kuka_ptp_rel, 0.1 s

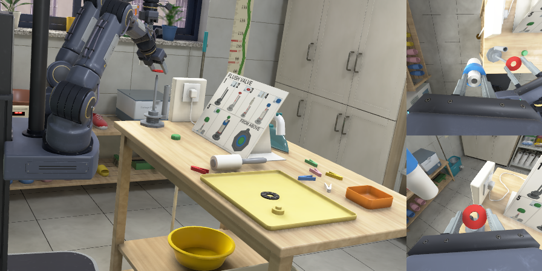R joints -59 55 -3 66 -32 33 33, 477 326 245, 54 49 -69, 67 -74 0, 55. L joints 2 25 -34 42 -3 106 150, 454 478 357, 0 0 -100, 5 -100 0, 31. Torso joints 438. Base. Camera -143 -1798 566, 36 90 -26, 93 -34 12

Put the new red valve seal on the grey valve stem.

R: PTP_REL {A1 0.11, A2 0.38, A3 0.38, A4 -0.61, A5 0.15, A6 0.17, A7 -0.48}
R: GRIP(44.5)
L: GRIP(19.6)
